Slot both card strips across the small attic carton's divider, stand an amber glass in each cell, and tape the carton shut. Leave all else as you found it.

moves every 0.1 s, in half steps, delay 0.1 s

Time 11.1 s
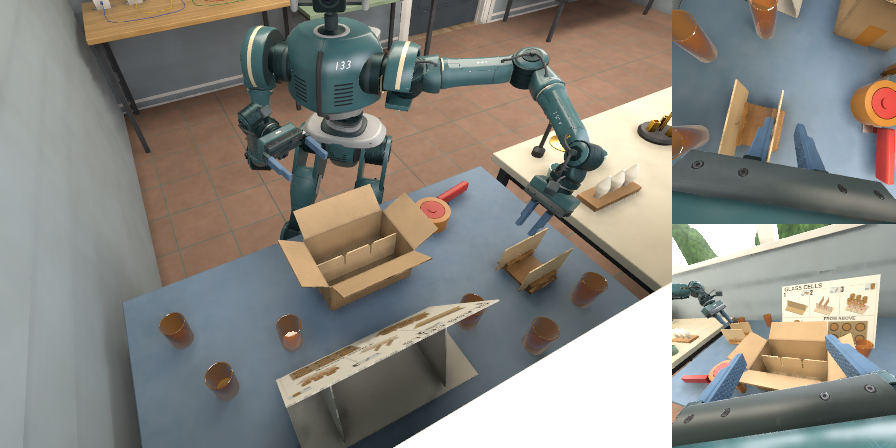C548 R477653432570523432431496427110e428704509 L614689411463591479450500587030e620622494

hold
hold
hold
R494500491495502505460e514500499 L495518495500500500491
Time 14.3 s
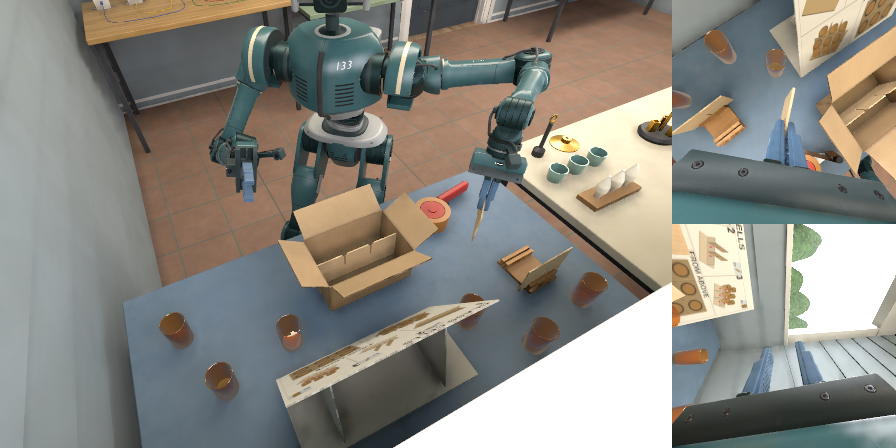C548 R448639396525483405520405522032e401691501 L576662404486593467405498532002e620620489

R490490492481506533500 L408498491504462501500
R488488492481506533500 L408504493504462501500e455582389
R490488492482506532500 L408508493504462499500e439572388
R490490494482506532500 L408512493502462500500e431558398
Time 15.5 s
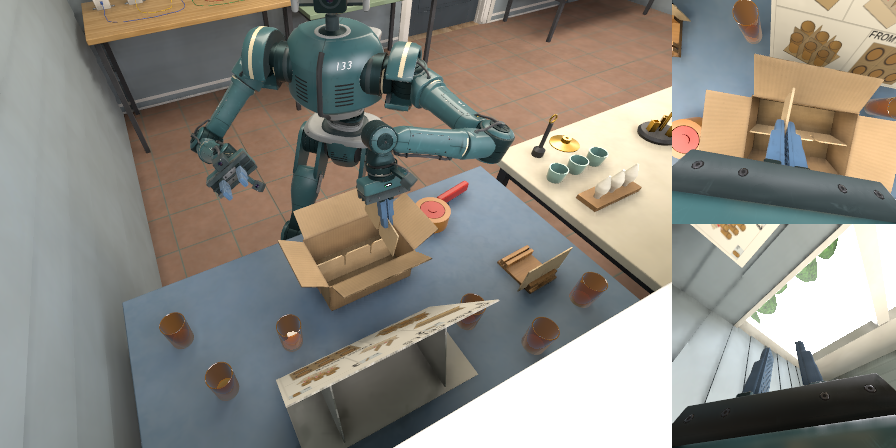C548 R442634392533467412579458545032e389682500 L523672400513595473409500458002e585639438

R496502499485504534500
R495504497485504534500
R495504497485504536500
R495506497485504536500
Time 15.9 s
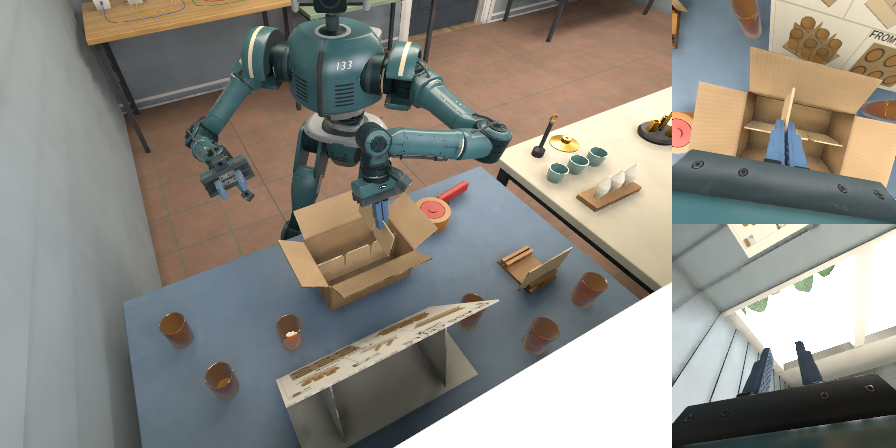C548 R442635392539466414588485546032e386679501 L521672400513596473411500455002e583638436

R495508497485504536500
R493510497485504536500
R491510498485504536500
R494512499487502536500
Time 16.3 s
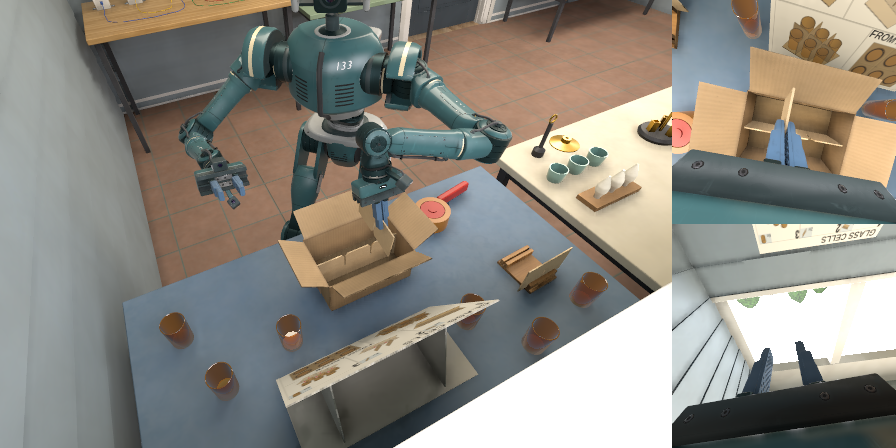C548 R440636391545468417589514543032e382675501 L521672400513596474411500455002e583638436

R494514499487502536500
R491514498487502536500
R491518498487502536500
R489518498487502536500
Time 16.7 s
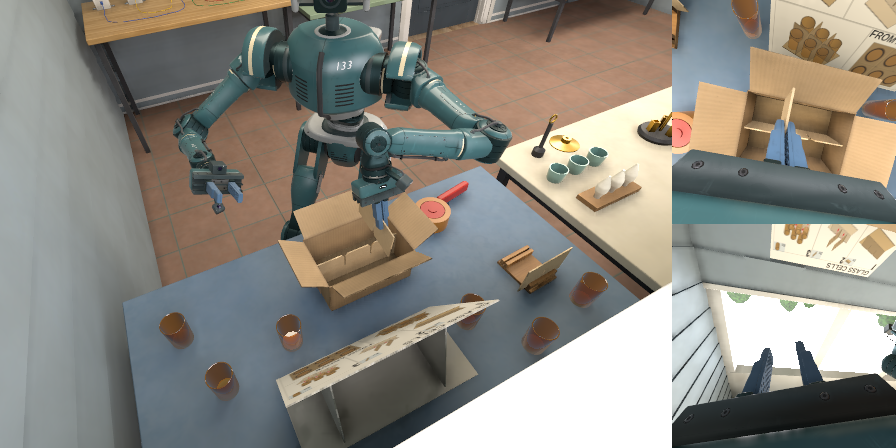C548 R439639391552473419582541539032e379672502 L521672400513596474411500455002e583638436

R487520499487502536500
R487520499489500535500
R489520498491500533500
R489514498491500526500
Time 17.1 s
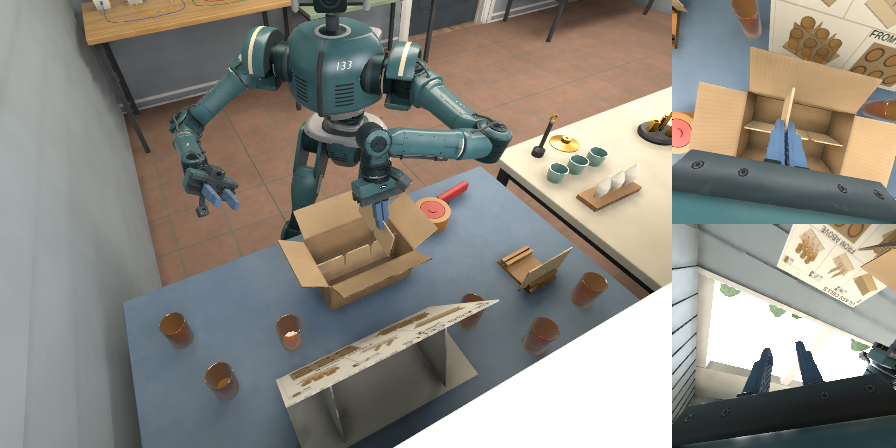C548 R436643390557481420569564534032e376669503 L521672400513596474411500455002e583638436

R494510499494500520500
R496506499496502511500
hold
R500500500
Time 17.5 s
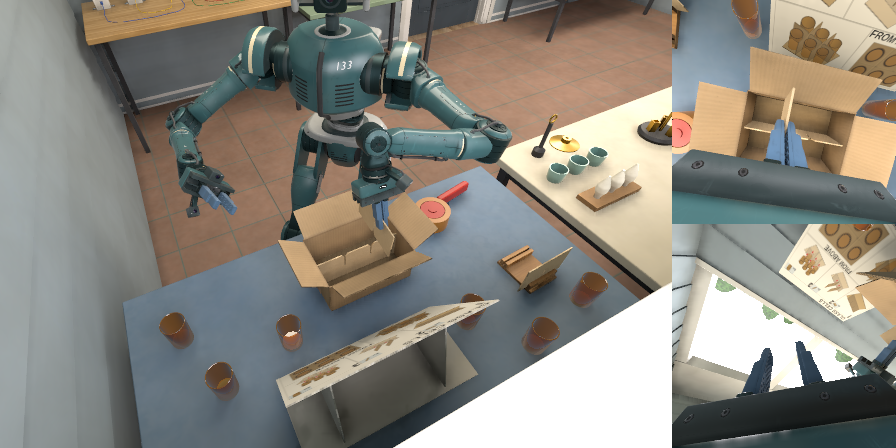C548 R435645390559485421560574531032e375666503 L521672400513596474411500455002e583638436

hold
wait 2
L495506503502498500500
L491510504502496500500e493494495
L494514501e495488497
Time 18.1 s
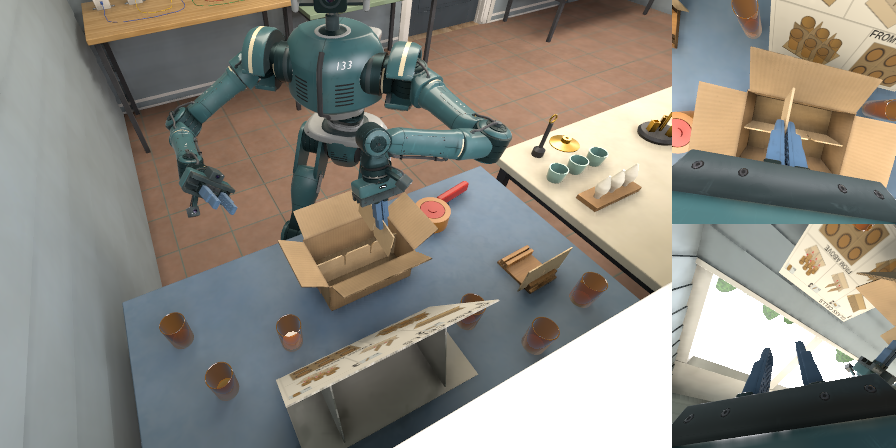C548 R435645390559485421561573531032e375666503 L520673401513596474411500455002e583638436

L498514500e500492500
L500518500e502502502
L500522500
L502526498
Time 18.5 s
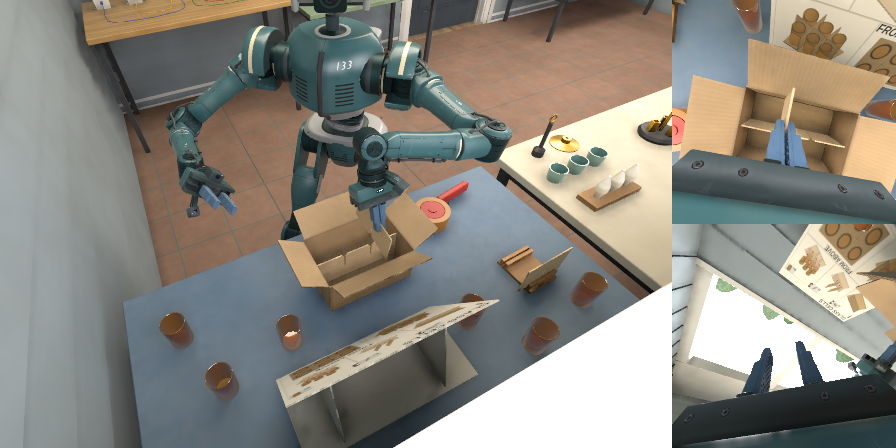C548 R435645390559485420561573531032e375666503 L520676401514596475411500454002e583637436

L502528498498500498500
L502526498495500497500
L500524502493500497500
L497530507489500494500
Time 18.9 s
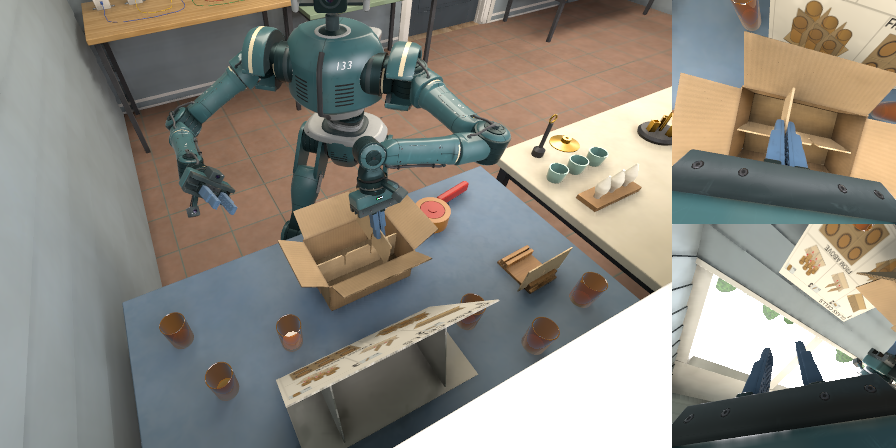C548 R435645390559485420561573531032e375666503 L520682400515595473411501453002e583639436

L494540510486500493500
L493550508486500493500
L497556507491500496500
L499558504495500497500
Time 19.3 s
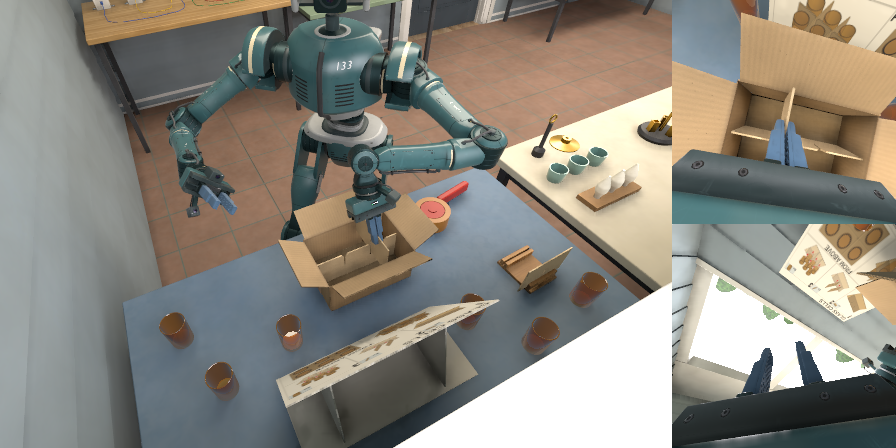C548 R435645390559485420561573531032e375666503 L519690402519592465412500453002e582643436

L498556502
L500548500
L500536500
L500522500
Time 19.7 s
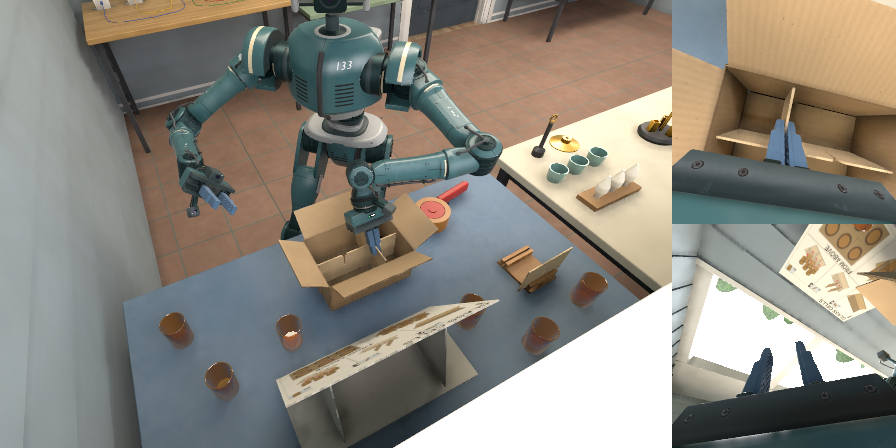C548 R435645390559485420561573531032e375666503 L519702402520591463412501453002e581648437

L500514500
L500508500
hold
hold
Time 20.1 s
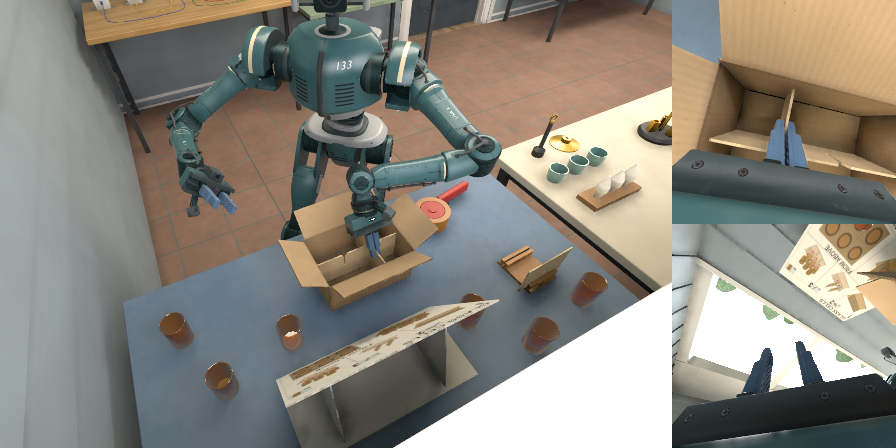C548 R435645390559485420561573530032e375666503 L519704402520591463412501453002e581649437

L500508500500500500518
hold
hold
hold
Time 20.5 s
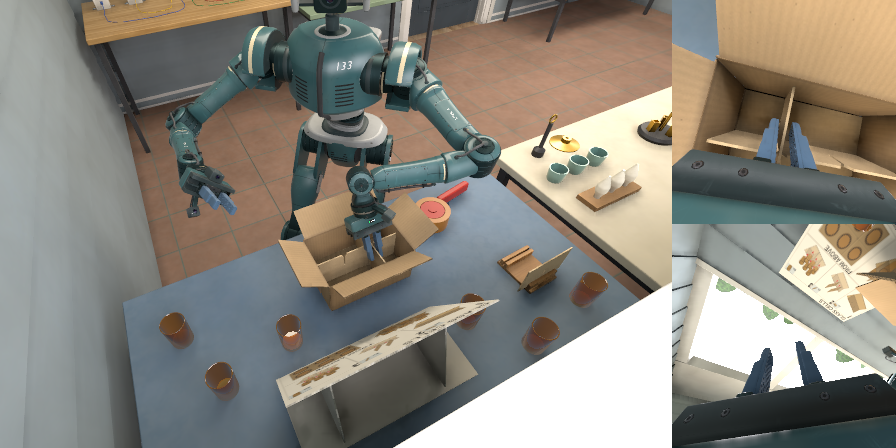C548 R435645390559485420561573531032e375666503 L519705402520591463412501453020e581649437

R497498503501498504500 L500486500
R489498504500494510500 L500466500
R476500511498490521500e488484511 L506448499500498500500e509472496
R461508519498488529500e481482518 L518440498500494500500
